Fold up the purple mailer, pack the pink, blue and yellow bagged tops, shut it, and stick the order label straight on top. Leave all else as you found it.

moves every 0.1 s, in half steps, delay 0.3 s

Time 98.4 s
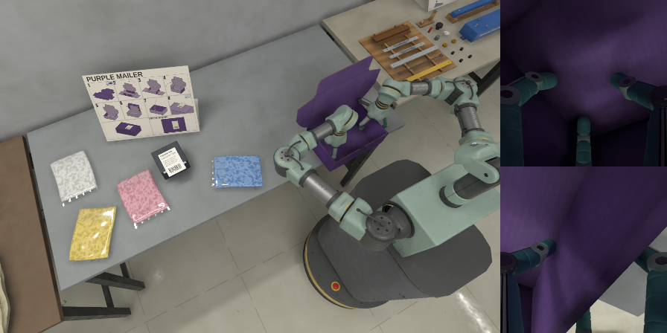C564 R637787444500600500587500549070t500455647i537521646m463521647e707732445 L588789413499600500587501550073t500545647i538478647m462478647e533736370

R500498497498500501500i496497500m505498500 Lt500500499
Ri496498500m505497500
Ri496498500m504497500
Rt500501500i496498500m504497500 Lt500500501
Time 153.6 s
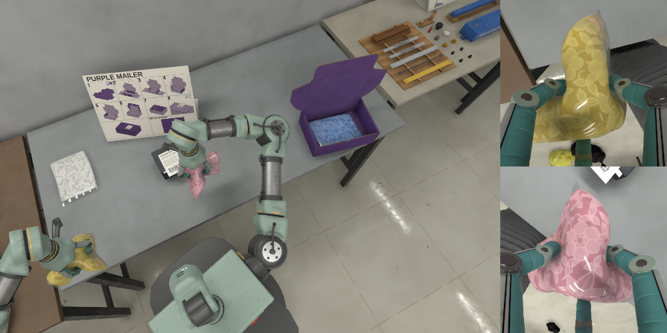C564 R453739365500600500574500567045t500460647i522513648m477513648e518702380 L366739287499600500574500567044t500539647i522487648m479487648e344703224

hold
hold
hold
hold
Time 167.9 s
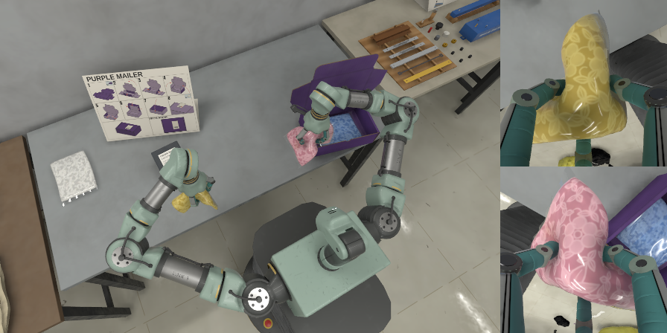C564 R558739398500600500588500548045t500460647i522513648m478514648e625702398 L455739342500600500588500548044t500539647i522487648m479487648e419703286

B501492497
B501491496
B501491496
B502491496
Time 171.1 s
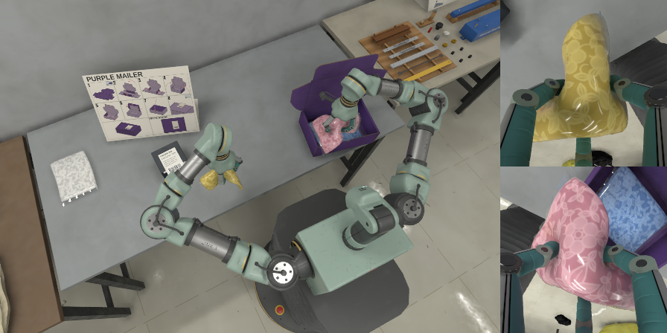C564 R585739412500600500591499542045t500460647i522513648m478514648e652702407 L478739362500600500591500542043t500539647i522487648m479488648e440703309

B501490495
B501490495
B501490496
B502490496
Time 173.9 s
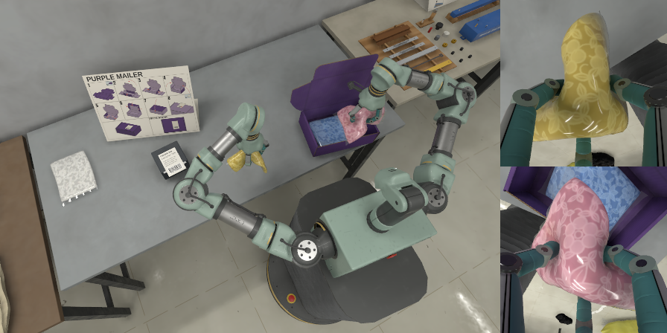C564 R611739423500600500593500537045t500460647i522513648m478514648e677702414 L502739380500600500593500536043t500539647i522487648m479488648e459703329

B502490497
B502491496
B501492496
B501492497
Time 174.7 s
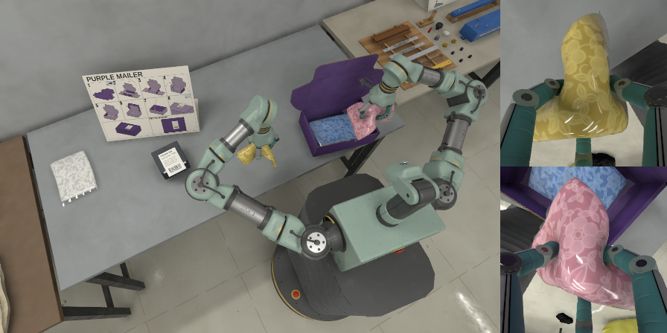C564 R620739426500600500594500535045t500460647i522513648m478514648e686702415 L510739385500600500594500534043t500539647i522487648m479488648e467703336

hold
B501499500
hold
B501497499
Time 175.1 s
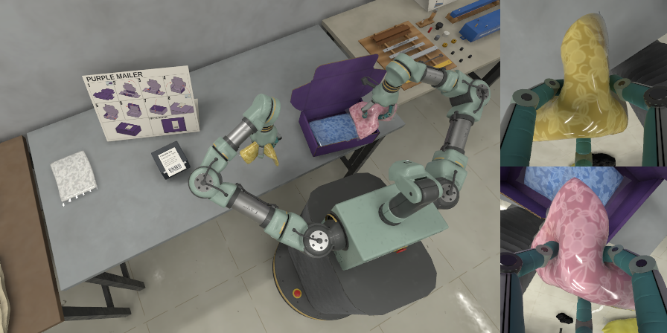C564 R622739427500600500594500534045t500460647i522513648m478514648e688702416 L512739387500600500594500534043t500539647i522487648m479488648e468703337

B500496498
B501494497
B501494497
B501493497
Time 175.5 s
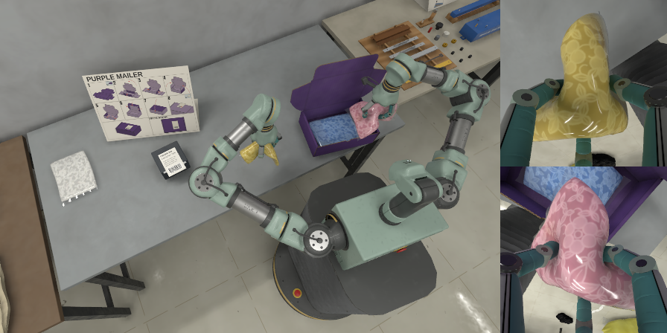C564 R622739427501600500594499534045t500460647i522513648m478514648e689702416 L512740387500600500594500534043t500539647i522487648m479488648e469703338

B501492497
B501490496
B502490496
B502490496
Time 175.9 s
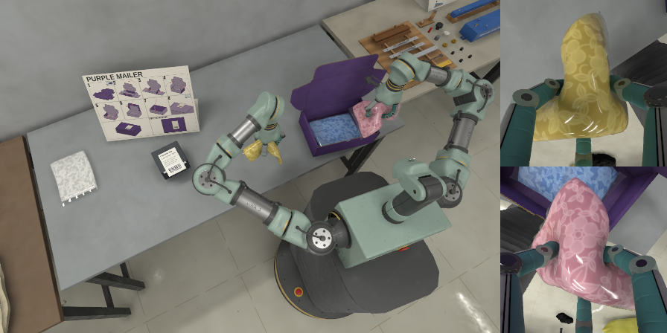C564 R626739428500600500594500533045t500460647i522513648m478514648e693702417 L516739389500600500594500533043t500539647i522487648m479488648e472703340

B502489496
B501489495
B501489495
B502490496
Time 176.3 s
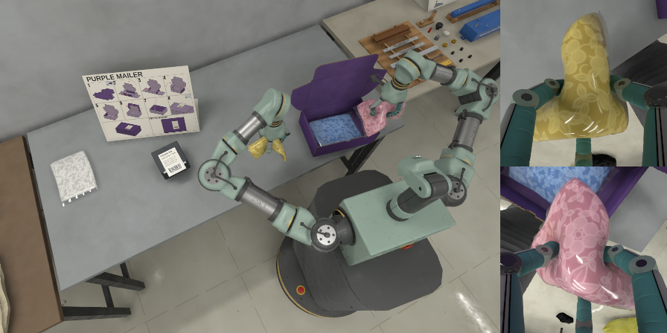C564 R632739430500600500595500532045t500460647i522513648m478514648e698702418 L521739393500600500595500532043t500539647i522487648m479488648e476703344

B502490496
B501491496
B501491496
B501492497
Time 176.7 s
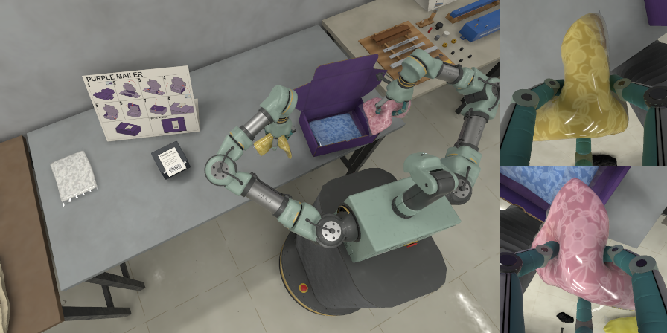C564 R638739432500600500595500531045t500460647i522513648m478514648e703702418 L526739396500600500595500531043t500539647i522487648m479488648e480703348

B501493497
B501494497
B501495498
B501496499
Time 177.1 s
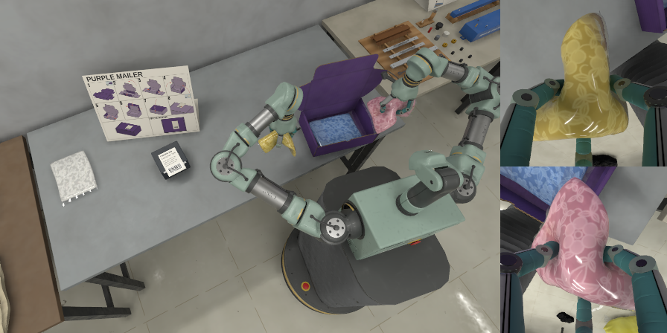C564 R642739433500600500595500530045t500460647i522513648m478514648e707702419 L530739398500600500596500530043t500539647i522487648m479488648e484703351

hold
hold
B500499499
B500497498
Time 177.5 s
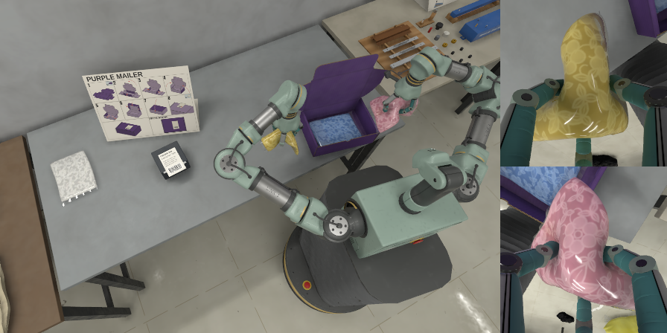C564 R644739434500600500596500529045t500460647i522513648m478514648e709702419 L532739399500600500596500529043t500539647i522487648m479488648e485703352

B501495498
B501493497
B501491497
B501490496
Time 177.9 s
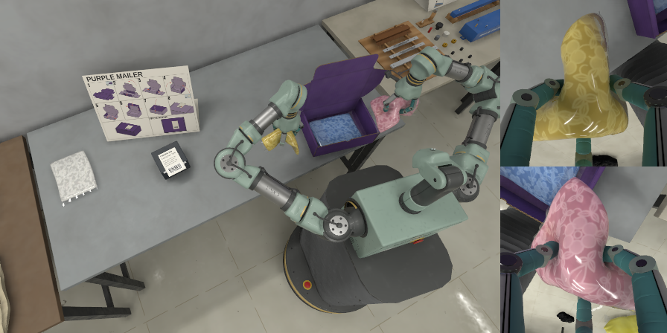C564 R645739434501600500596499529045t500460647i522513648m478514648e711702419 L532739400500600500596500529043t500539647i522487648m479488648e487703353

B502490496
B502490496
B502491496
B501492497
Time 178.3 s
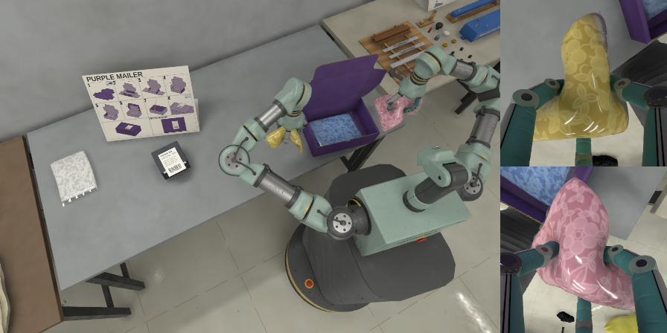C564 R650739435500600500596500528045t500460647i522513648m478514648e715702420 L537739402500600500596500528043t500539647i522487648m479488648e491703356

B501494497
B500495498
hold
hold
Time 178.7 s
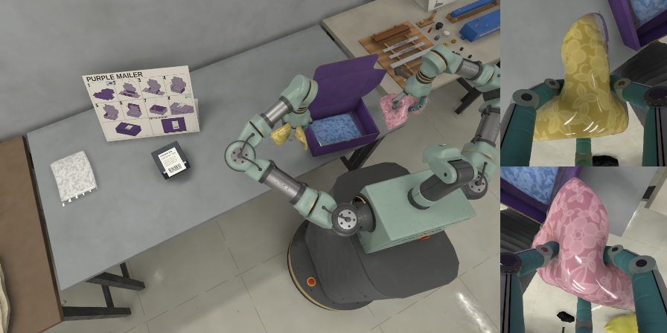C564 R654739437500600500596500527045t500460647i522513648m478514648e719702421 L541739405500600500596500527043t500539647i522487648m479488648e494703359

hold
hold
hold
hold
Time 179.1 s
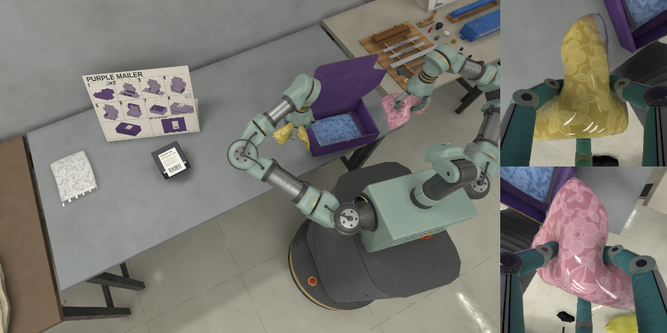C564 R656739437500600500596500527045t500460647i522513648m478514648e720702421 L543739405500600500596500527043t500539647i522487648m479488648e495703359

hold
hold
hold
hold
hold
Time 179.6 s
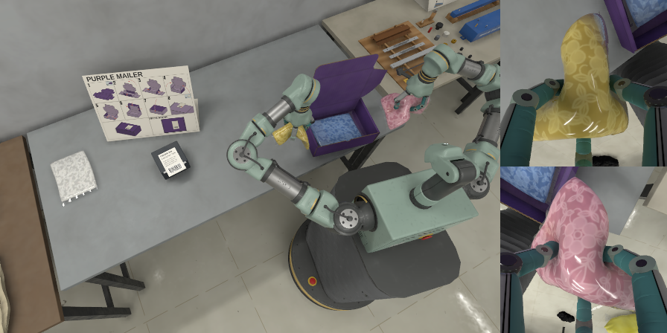C564 R655739437500600500596500527045t500460647i522513648m478514648e720702421 L542739405500600500596500527043t500539647i522487648m479488648e495703359

hold
hold
hold
hold
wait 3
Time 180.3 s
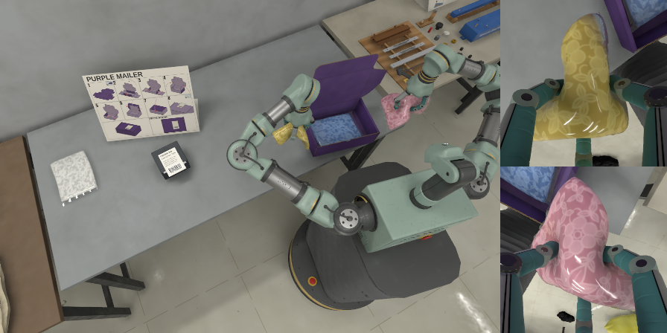C564 R655739437500600500596500527045t500460647i522513648m478514648e720702421 L542739405500600500596500527043t500539647i522487648m479488648e495703359

hold
hold
hold
hold
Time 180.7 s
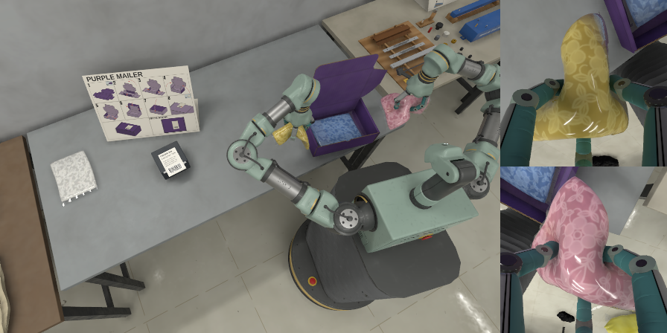C564 R655739437500600500596500527045t500460647i522513648m478514648e720702421 L542739405500600500596500527043t500539647i522487648m479488648e495703359

hold
hold
hold
hold
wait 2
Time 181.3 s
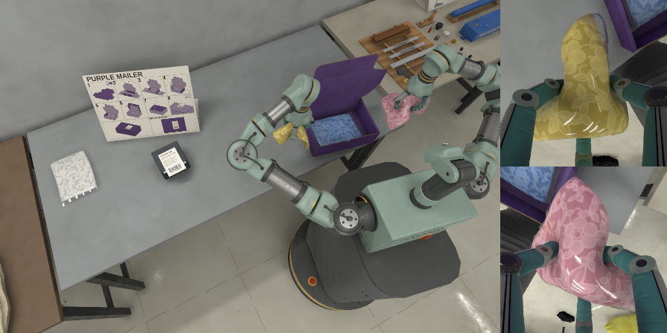C564 R655739437500600500596500527045t500460647i522513648m478514648e720702421 L542739405500600500596500527043t500539647i522487648m479488648e495703359

hold
hold
hold
hold
hold
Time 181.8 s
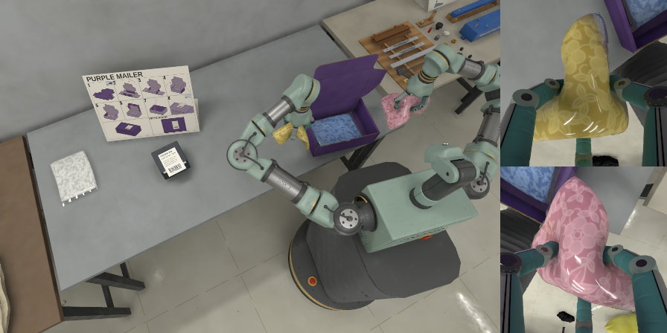C564 R655739437500600500596500527045t500460647i522513648m478514648e720702421 L542739405500600500596500527043t500539647i522487648m479488648e495703359

hold
hold
hold
hold
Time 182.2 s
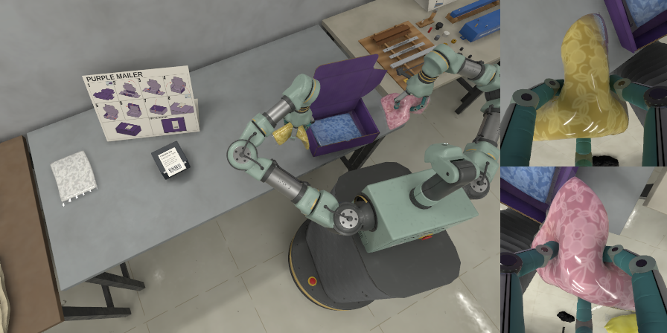C564 R655739437500600500596500527045t500460647i522513648m478514648e720702421 L542739405500600500596500527043t500539647i522487648m479488648e495703359

hold
hold
hold
hold
hold
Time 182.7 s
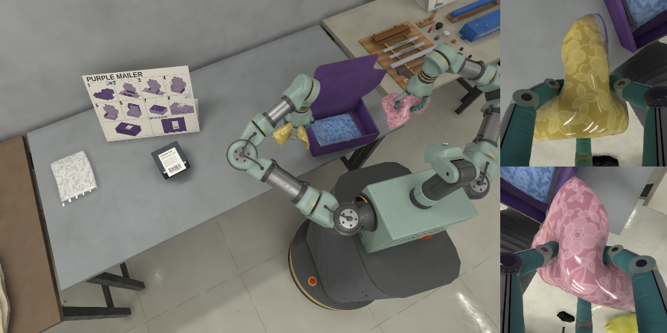C564 R655739437500600500596500527045t500460647i522513648m478514648e720702421 L542739405500600500596500527043t500539647i522487648m479488648e495703359

hold
hold
hold
hold
hold
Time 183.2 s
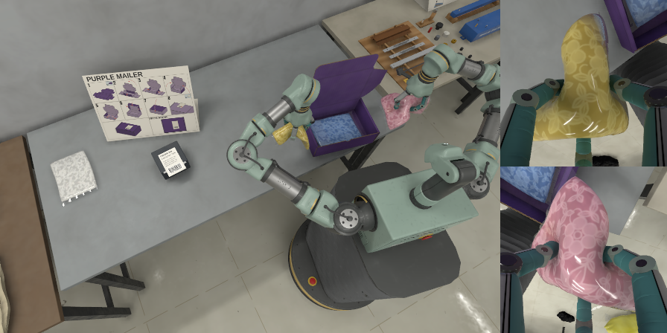C564 R655739437500600500596500527045t500460647i522513648m478514648e720702421 L542739405500600500596500527043t500539647i522487648m479488648e495703359

hold
hold
hold
hold
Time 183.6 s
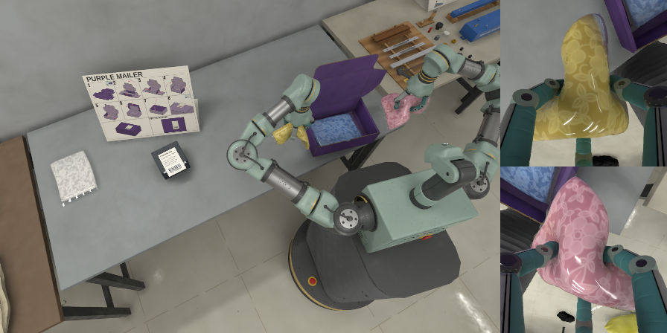C564 R655739437500600500596500527045t500460647i522513648m478514648e720702421 L542739405500600500596500527043t500539647i522487648m479488648e495703359

hold
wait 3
L544498522
L586496548
L622496568
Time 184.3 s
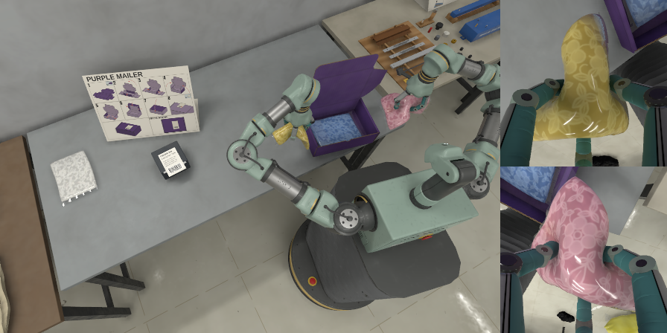C564 R655739437500600500596500527045t500460647i522513648m478514648e720702421 L542739405500600500596500527043t500539647i522487648m479488648e495703359

L627496572
L628498569
L625498566e607500595
L622496565e612500585
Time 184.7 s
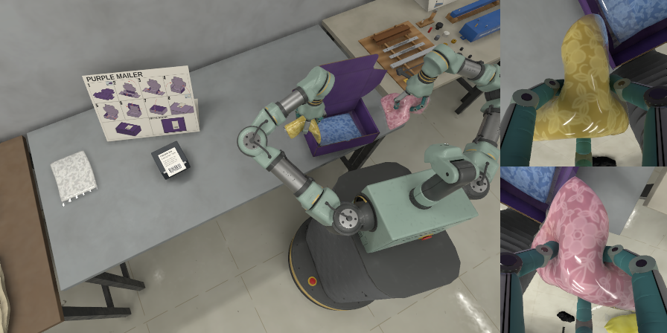C564 R655739437500600500596500527045t500460647i522513648m478514648e720702421 L560739416500600499596500527043t500539647i522487648m479488648e507701375

L624496567e618498576
L622496568e622494565
L617496565
L578498544
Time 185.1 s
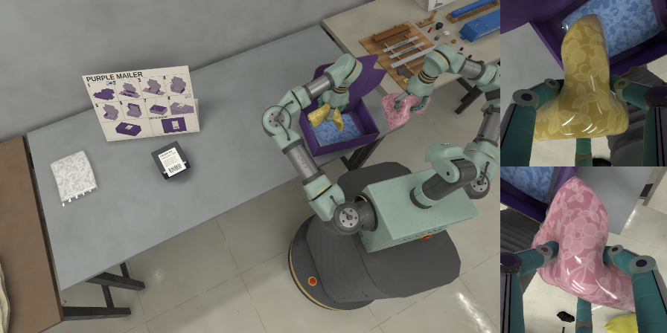C564 R655739437500600500596500527045t500460647i522513648m478514648e720701421 L583739428500600499596500527043t500539647i522487648m479488648e527700391

L536498518
hold
hold
hold
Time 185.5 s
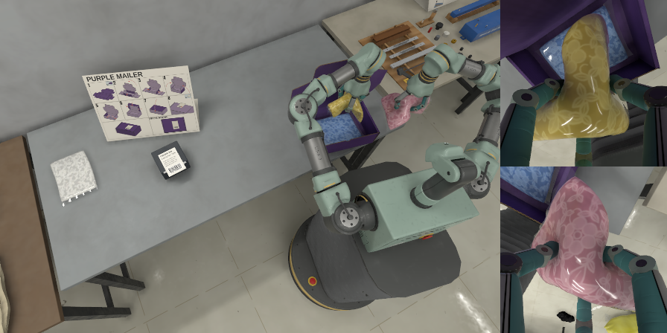C564 R656739437500600500596500527045t500460647i522513648m478514648e720701421 L599739438499600499596501527043t500539647i522487648m479488648e544699398

hold
hold
L500496497
hold
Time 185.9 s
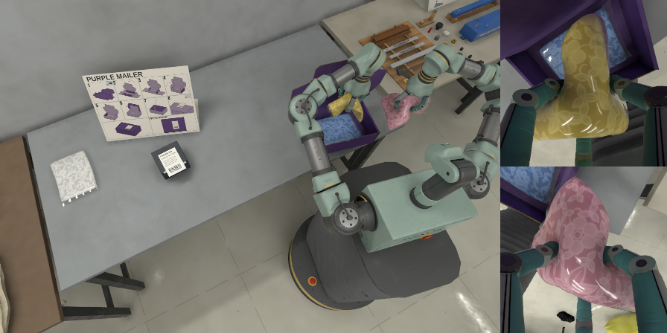C564 R655739437500600500596500527045t500460647i522513648m478514648e720701421 L598739437500600500596500527043t500539647i522487648m479488648e543699398

hold
hold
hold
hold
hold
